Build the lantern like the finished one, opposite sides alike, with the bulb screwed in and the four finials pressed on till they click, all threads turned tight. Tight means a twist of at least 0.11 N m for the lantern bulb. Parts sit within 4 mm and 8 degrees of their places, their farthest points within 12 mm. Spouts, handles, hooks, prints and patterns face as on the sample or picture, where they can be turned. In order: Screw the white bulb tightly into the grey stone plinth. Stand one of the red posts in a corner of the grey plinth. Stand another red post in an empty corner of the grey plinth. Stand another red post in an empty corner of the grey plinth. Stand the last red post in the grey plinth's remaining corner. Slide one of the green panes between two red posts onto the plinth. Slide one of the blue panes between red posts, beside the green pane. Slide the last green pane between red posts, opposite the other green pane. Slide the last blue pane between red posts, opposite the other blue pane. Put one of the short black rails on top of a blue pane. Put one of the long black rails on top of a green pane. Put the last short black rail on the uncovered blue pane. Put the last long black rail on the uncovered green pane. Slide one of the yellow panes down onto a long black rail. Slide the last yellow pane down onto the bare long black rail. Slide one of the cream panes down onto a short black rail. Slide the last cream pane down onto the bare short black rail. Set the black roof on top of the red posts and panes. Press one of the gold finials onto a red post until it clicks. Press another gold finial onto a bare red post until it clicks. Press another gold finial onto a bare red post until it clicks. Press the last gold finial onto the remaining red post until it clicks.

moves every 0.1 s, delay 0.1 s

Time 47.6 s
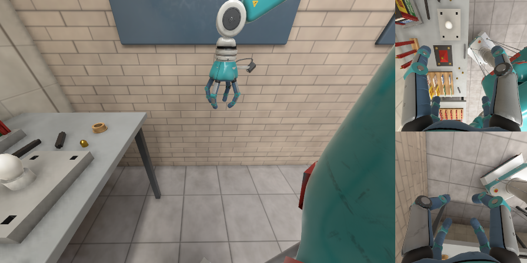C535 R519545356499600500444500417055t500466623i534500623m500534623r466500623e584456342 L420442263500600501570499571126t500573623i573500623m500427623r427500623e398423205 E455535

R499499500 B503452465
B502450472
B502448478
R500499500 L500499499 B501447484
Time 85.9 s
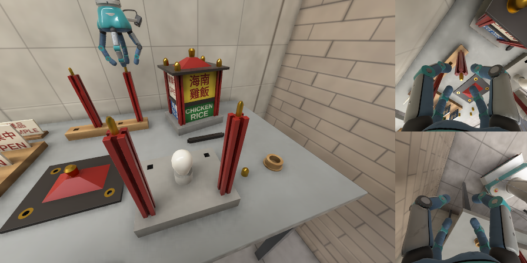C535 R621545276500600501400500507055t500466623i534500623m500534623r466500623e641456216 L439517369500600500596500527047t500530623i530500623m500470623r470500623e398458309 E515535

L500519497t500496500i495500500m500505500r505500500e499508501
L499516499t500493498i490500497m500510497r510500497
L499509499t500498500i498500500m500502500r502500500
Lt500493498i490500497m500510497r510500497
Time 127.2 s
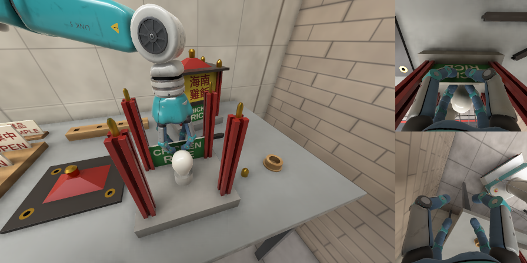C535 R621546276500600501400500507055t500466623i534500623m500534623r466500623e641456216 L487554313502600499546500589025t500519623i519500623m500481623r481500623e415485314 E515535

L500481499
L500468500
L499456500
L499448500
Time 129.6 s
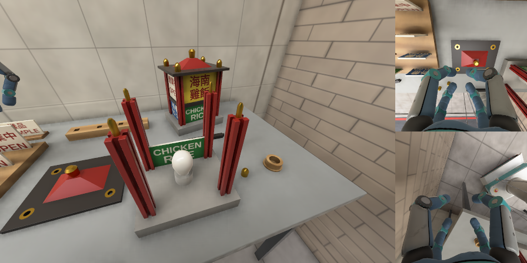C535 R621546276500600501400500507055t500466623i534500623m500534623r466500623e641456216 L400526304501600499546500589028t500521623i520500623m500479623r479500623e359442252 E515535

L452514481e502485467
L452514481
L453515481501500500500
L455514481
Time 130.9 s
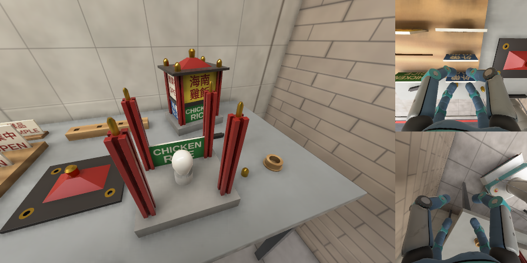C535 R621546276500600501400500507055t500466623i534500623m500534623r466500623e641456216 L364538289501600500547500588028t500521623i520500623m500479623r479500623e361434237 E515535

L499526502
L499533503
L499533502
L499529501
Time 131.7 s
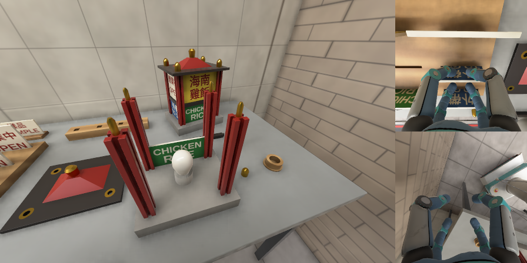C535 R621545276500600501400500507055t500466623i534500623m500534623r466500623e641456216 L364560290500600500547500588028t500521623i520500623m500479623r479500623e358445251 E515535

L500499499
L500499499t500497500i496500500m500504500r504500500
Lt500496500i495500500r505500500
Lt500496500i495500500m500505500r505500500
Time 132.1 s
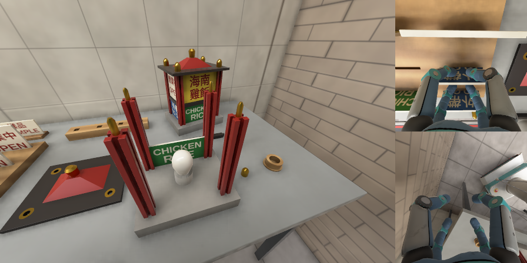C535 R621545276500600501400500507055t500466623i534500623m500534623r466500623e641456216 L364560290500600500547500588026t500520623i519500623m500480623r480500623e358445251 E515535

Lt500496500i495500500m500505500r506500500
Lt500496500i495500500m500505500r506500500
Lt500496500i495500500m500505500r506500500
Lt500496501i494500500m500505500r506500500
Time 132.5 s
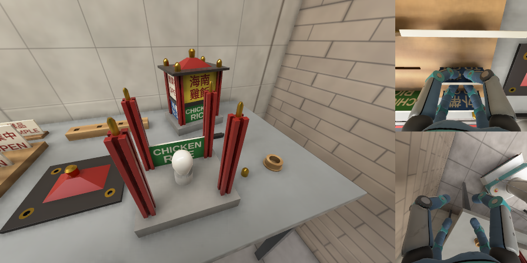C535 R621546276500600501400500507055t500466623i534500623m500534623r466500623e641456216 L364560290500600500547500588015t500515623i513500623m500486623r487500624e358445251 E515535

Lt500496501i494500500m500505500r506500500
Lt500495500i499500499m500505500r501500499
Lt500498499i496500498m500503499r504500498
Lt500495497i491500495m500507496r510500495
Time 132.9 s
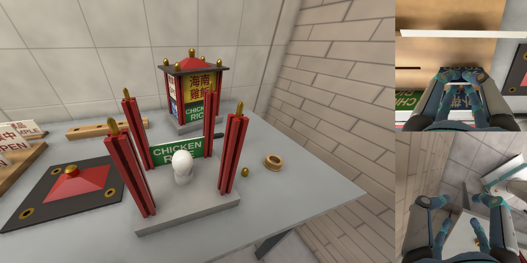C535 R621546276500600501400500507055t500466623i534500623m500534623r466500623e641456216 L364560290500600500547500588009t500511624i511500624m500489624r489500624e358445251 E515535

Lt500492495i486500492m500512492r515500492
Lt500491494i484500491m500514491r516500491
Lm500513493
Lm500512493
Lt500492496i486500492r514500492
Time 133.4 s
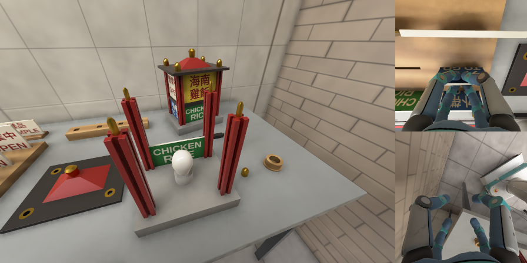C535 R621545276500600501400500507055t500466623i534500623m500534623r466500623e641456216 L364560290500600500547500588006t500510622i510500623m500491623r491500623e358445251 E515535

hold
L500497500
L500491500
L502482500
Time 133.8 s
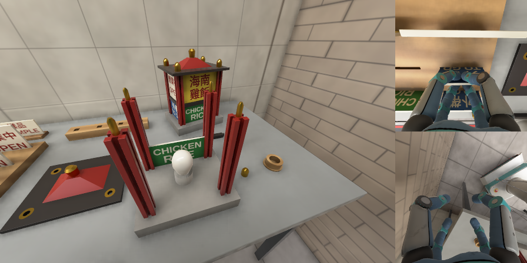C535 R621545276500600501400500507055t500466623i534500623m500534623r466500623e641456216 L364559290500600500547500588006t500510623i510500623m500491623r491500623e358444251 E515535

L513474503
L525470505500502500500
L531471506500509500500e501494489
L533475507500515500500
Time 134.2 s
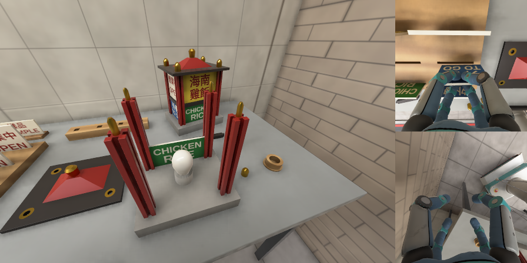C535 R621546276500600501400500507055t500466623i534500623m500534623r466500623e641456216 L371549292500600500549500587006t500510623i510500623m500491623r491500623e359440245 E515535

L537475508500517500500
L542473508499517500500
L545472509500516499500
L545472509500515499500
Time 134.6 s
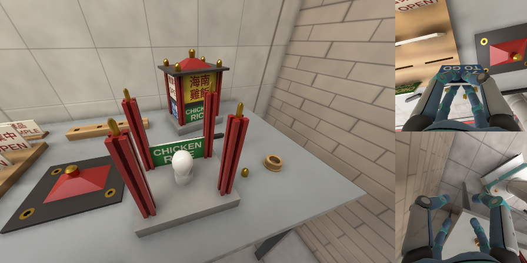C535 R621546276500600501400500507055t500466623i534500623m500534623r466500623e641456216 L388538296500600500569500572006t500510623i510500623m500491623r491500623e359440247 E515535

L545472509500515500500
L545472510500515500500
L545472510500515500500
L545472510500515500500
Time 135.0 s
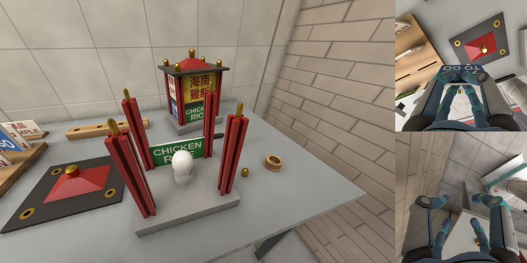C535 R621546276500600501400500507055t500466623i534500623m500534623r466500623e641456216 L408526300500600500583500555006t500510623i510500623m500491623r491500623e359445257 E515535

L544472510500515500500
L544472510500515500500
L545472510500515500500
L545472510500515500500e526506547
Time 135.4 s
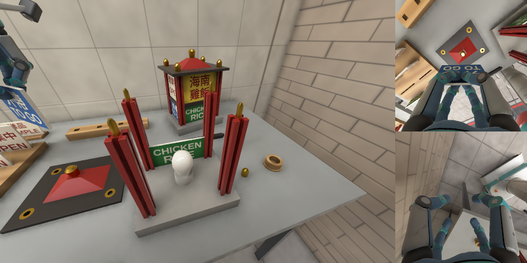C535 R621546276500600501400500507055t500466623i534500623m500534623r466500623e641456216 L428514305500600500594500535006t500510623i510500623m500491623r491500623e365451276 E515535

L545472509500515500500
L545472509500516500500
L545475508500517499500
L545478506500518499500
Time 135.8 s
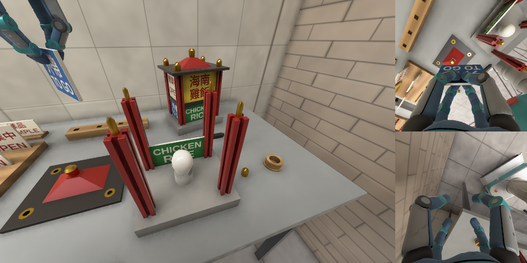C535 R621545276500600501400500507055t500466623i534500623m500534623r466500623e641456216 L448502309500600500599500512006t500510623i510500623m500491623r491500623e379452295 E515535

L545481504500516500500
L547482502500514500500
L549485500500513500500
L551488498501512500500
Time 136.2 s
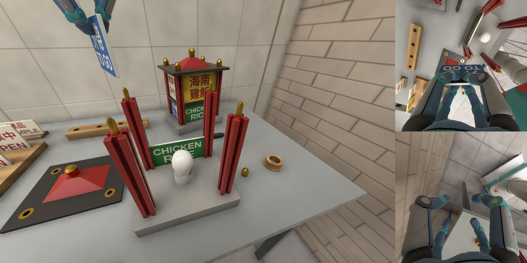C535 R621545276500600501400500507055t500466623i534500623m500534623r466500623e641456216 L468495311500600499599500489006t500510623i510500623m500491623r491500623e399451308 E515535

L553492495501513499500e552494517
L552495492500514499500
L549498491500516500500
L546502492500517500500
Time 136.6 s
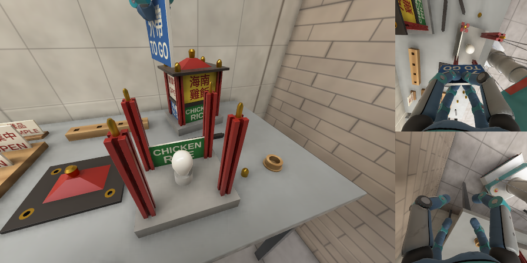C535 R621546276500600501400500507055t500466623i534500623m500534623r466500623e641456216 L491492309500600500595500469006t500510623i510500623m500491623r491500623e422450314 E515535

L542506492500513499500
L536510492500508499500
L524513495
L512513497
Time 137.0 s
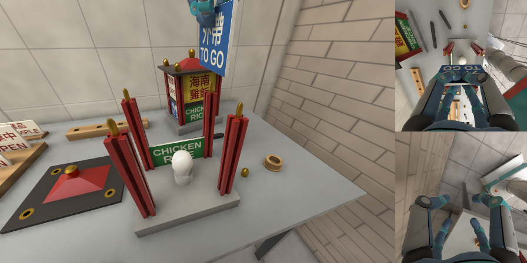C535 R621546276500600501400500507055t500466623i534500623m500534623r466500623e641456216 L506495306500600499589500454006t500510623i510500623m500491623r491500623e435452315 E515535

L504508499
L500502499
hold
hold
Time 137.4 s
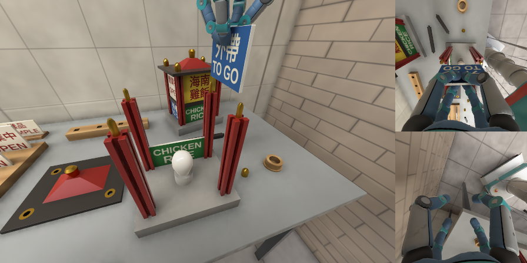C535 R621546276500600501400500507055t500466623i534500623m500534623r466500623e641456216 L510499306500600500588500453006t500510623i510500623m500491623r491500623e439454315 E515535

L500499499500501500500
L500501499
L500503499500501500500
L500504499500501499500
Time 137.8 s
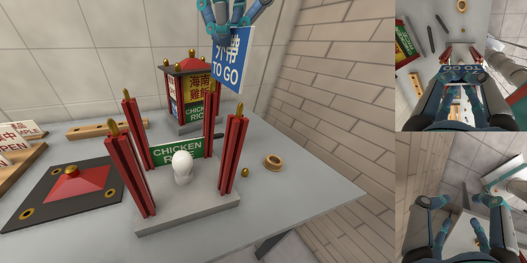C535 R621546276500600501400500507055t500466623i534500623m500534623r466500623e641456216 L510500306500600499588500452006t500510623i510500623m500491623r491500623e439454315 E515535

L500504499500501499500
L499504499500501500500
L500504499500501500500
L500505499
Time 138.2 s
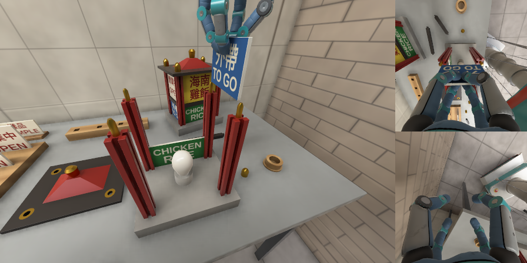C535 R621546276500600501400500507055t500466623i534500623m500534623r466500623e641456216 L510503306500600499587499451006t500510623i510500623m500491623r491500623e438456315 E515535

L500505499
L499504499
L499504499
L500504500i487500493m501512493
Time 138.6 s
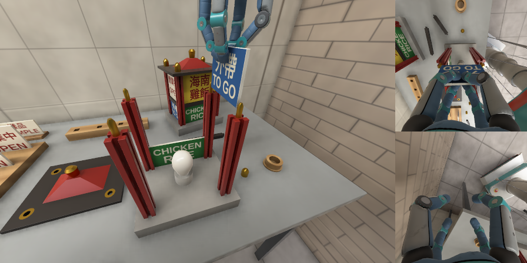C535 R621546276500600501400500507055t500466623i534500623m500534623r466500623e641456216 L510505306501600499587499451006t500510623i510500623m500491623r491500623e438457316 E515535

L500504500
L500504499
L500504499
L500504499
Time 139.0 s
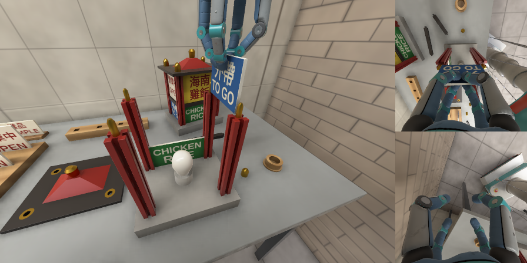C535 R621546276500600501400500507055t500466623i534500623m500534623r466500623e641456216 L510508306501600499587499451006t500510623i510500623m500491623r491500623e438459316 E515535

L500504499
hold
L499500499
hold
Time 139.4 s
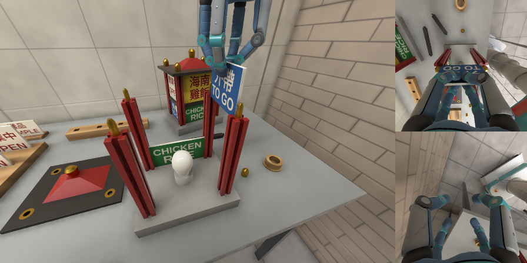C535 R621546276500600501400500507055t500466623i534500623m500534623r466500623e641456216 L510509306501600499587499451006t500510623i510500623m500491623r491500623e438459316 E515535

hold
L500505499
L500513499
L500522499
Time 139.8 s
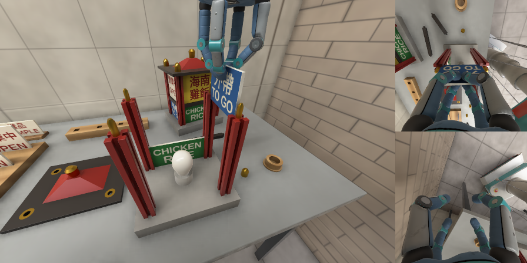C535 R621546276500600501400500507055t500466623i534500623m500534623r466500623e641456216 L510512306500600499587499451006t500510623i510500623m500491623r491500623e438461316 E515535

L500528499
L499530499
L499531499
L500531499
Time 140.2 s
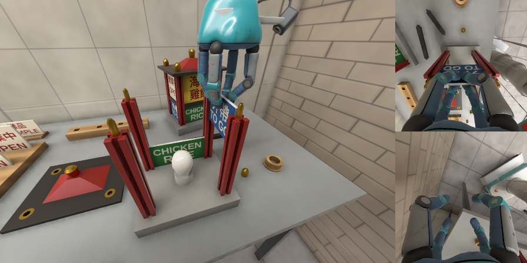C535 R621546276500600501400500507055t500466623i534500623m500534623r466500623e641456216 L510526306500600500587499451006t500510623i510500623m500491623r491500623e438469317 E515535

L500531499
L500530499
L500530499
L500531499
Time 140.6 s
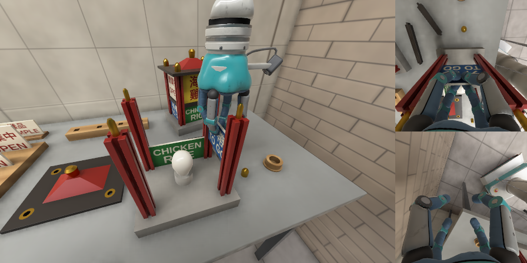C535 R621546276500600501400500507055t500466623i534500623m500534623r466500623e641456216 L510540306500600500587500451006t500510623i510500623m500491623r491500623e439477316 E515535

L499529499i487501493m501512493r514501492
L500523499i487501493m501512493r514501492
L500518499i487501493m501512493r514501492
L500514499i487501493m501512493r514501492
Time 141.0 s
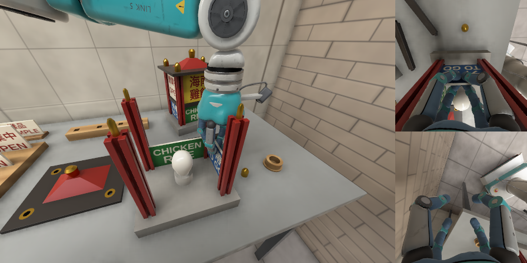C535 R621546276500600501400500507055t500466623i534500623m500534623r466500623e641456216 L510551306500600500587500451006t500510623i510500623m500491623r491500623e439483315 E515535

L499510499i487501493m501512493r514501492
L500505499i487501493m501512493r514501492
Li487501493m501512493r514501492
Li487501493m501512493r514501492
